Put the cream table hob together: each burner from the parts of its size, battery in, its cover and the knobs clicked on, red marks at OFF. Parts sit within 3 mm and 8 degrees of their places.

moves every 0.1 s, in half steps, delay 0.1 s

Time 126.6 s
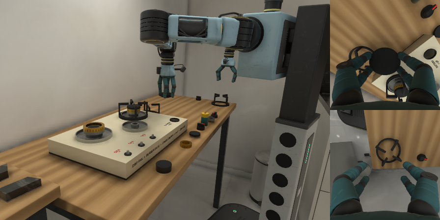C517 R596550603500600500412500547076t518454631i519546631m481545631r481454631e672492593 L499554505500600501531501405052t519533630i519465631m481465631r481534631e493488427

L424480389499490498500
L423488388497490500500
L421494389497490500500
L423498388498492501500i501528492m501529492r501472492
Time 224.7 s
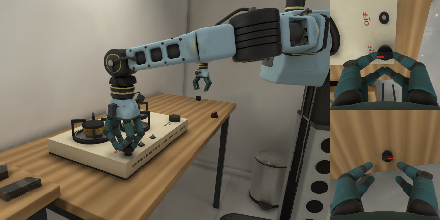C517 R563571629500600501419500559051t518466631i519533631m481533631r481467631e626494591 L473568389500600500587500452026t519521630i519479631m481494626r481505626e544496362

L502514499
hold
hold
L502510499t500478491i500534482m500516490r500483490
L502516499t500473487i500541475m500523484r500477484
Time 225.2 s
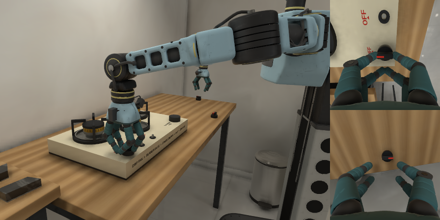C517 R563571629500600501419500559051t518466631i519533631m481533631r481467631e626494591 L473570389500600500587501452026t519521630i519479631m481494626r481505626e543497362

L502522499t499472487i500542474m500524484r500476483
L502526499r500476483
Lt500472487i500542475
L500524497499500498500
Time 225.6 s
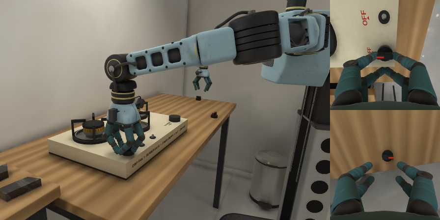C517 R564571629500600500419500559051t518466631i519533631m481533631r481467631e626494591 L473570389499600501587501452025t518520630i519479630m481495626r481505626e543497363

L500516497
L502508499
L502500499
L502494499
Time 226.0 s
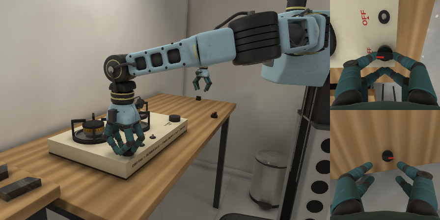C517 R563571629500600500419500559051t518466631i519533631m481533631r481467631e626494591 L473570389500600502587501452025t519520630i519479631m481495626r481505626e543497363

L502494499
hold
hold
hold
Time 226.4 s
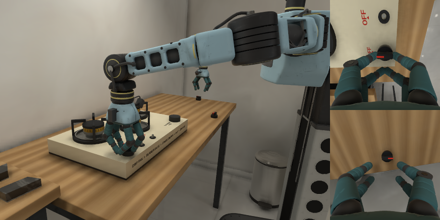C517 R563571629500600501419500559051t518466631i519533631m481533631r481467631e626494591 L473570389500600501587500451025t519520630i519479631m481495626r481505626e544497362

R498512501t500505500i500496500m500496500r500504500 Lt500478491i500533483m500518488r500481488
R495528504498498501500i500492499m500493500r500508500 L502498499t500492498i500512497m500507497r500493497
R494546505i500496500m500497500r500503500 Lt500501500i500499500m500499500r500501500
R494558502t500507499i500490498m500490498r500510498 Lt500503500i500497500m500497500r500503500
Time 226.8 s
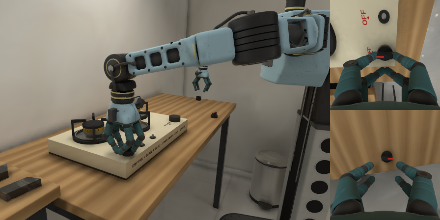C517 R562574629500600500419500559043t518470631i519529631m481529631r481471631e624496591 L473570388500600501587501451027t519521630i519478631m481494626r481506626e544497362

R498556501t500501500i500501500m500501500r500499500 Lt500504500i500495500m500496500r500504500
R500546500m500502501 L503496500t500513500i500488499m500481503r500519503
R502526499r500496501 L503480500i500491500m500479504r500521504
L507462502t500505501i500495500m500481504r500519504
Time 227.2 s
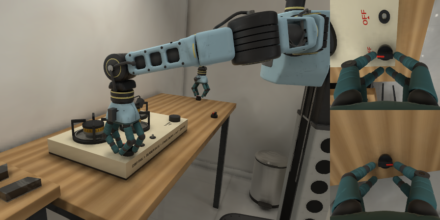C517 R561583630500600500419500559040t518472631i519528631m481528631r481472631e620498591 L473569389500600501587500452044t519531631i519470631m481483628r481516628e544496362

L517448512m500489502r500511502
L529442528t500498500m500494501r500506501
L550450552e517480482
L571460572m500498500r500502500e518482481
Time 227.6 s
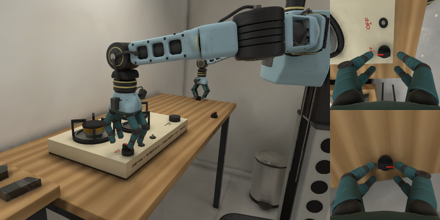C517 R562584630500600500419500559041t518472631i519529631m481529631r481471631e620498591 L476561392499600501587501452049t519533631i519468631m481469631r481531631e546494359

L585470586e513484485
L591474591
L592474593
L592474593
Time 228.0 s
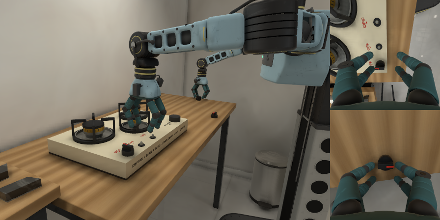C517 R562584630500600500419500559041t518472631i519529631m481529631r481471631e620498591 L490555407499600500587501452049t519532631i519468631m481468631r481532631e549491357

L591476591
L586478588
L571482572
L553486552
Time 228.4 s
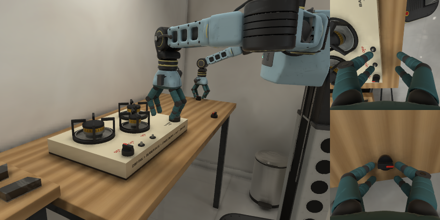C517 R562584630500600500419500559041t518472631i519529631m481529631r481471631e620498591 L505551422499600500587501452049t519532631i519468631m481468631r481532631e547491358

L532492528
hold
hold
hold
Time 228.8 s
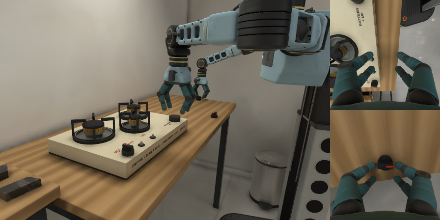C517 R562584630500600500419500559041t518472631i519529631m481529631r481471631e620498591 L510550428500600500587500452049t519532631i519468631m481468631r481532631e546491359

hold
Rt500512500i500489500m500488500r500512500
hold
Rt500511500i500489500m500489500r500511500
Rt500503498i500493498m500494497r500505498
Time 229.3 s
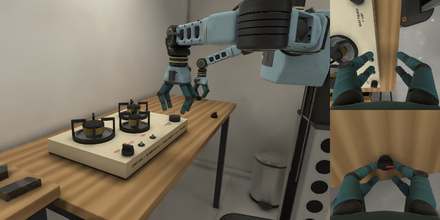C517 R562584630500600500419500559028t518479632i519524631m481520631r481480631e620498591 L510550428500600501587500452049t519532631i519468631m481468631r481532631e546491359

Rt500510495i500481493m500486493r500513494
Rt500517492i500471487m500478488r500522489
Ri500472487m500481490
Rt500520492i500470486m500487493r500514493 L502498499
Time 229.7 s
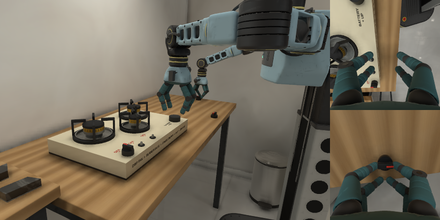C517 R562584630500600500419500559026t518480630i519522631m481505625r481494626e620498591 L510550428500600501587500452049t519532631i519468631m481468631r481532631e546491359

Rm500488495r500512494
hold
Rt501519493
hold
R499488496
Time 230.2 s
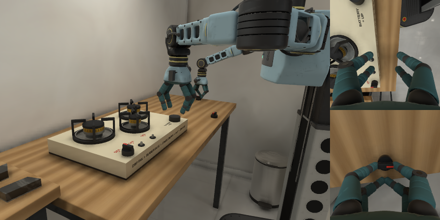C517 R562584630500600500419500559026t519480630i519522631m481505626r481494626e620498591 L510550428500600501587500452049t519532631i519468631m481468631r481532631e546491359

R498472491
R493458475500498500500
R484452449
R473456420
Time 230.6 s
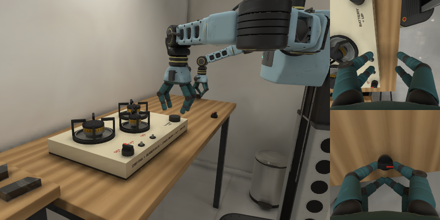C517 R560578626500600500418500558026t519480630i519522631m481505626r481494626e623496591 L510550428500600500587500452049t519532631i519468631m481468631r481532631e546491359

R464462399500498500500
R459466385500496500500
R458468381
R459468378497496500500
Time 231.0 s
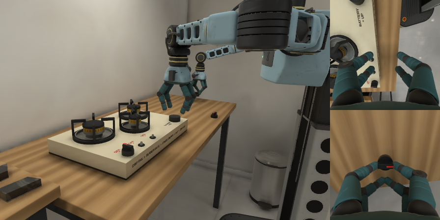C517 R553572608500600501418499557026t519480630i519522631m481505626r481494626e625495591 L510550428500600501587500452049t519532631i519468631m481468631r481532631e546491360

R457468376497496500500
R457470376497496500500
R457470376500496500500
R459470378500496500500e452504500
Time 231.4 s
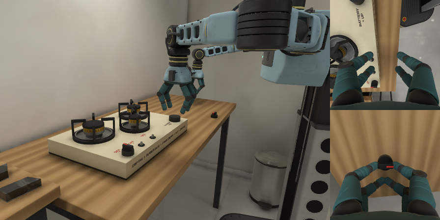C517 R546567587500600500416500555026t519480630i519522631m481505626r481494626e621496591 L510550428500600501587500452049t519532631i519468631m481468631r481532631e546491360

R457470379498496501500
R457470379497496500500
R459470378497496500500
R457468379t499519493i501470486m500488493
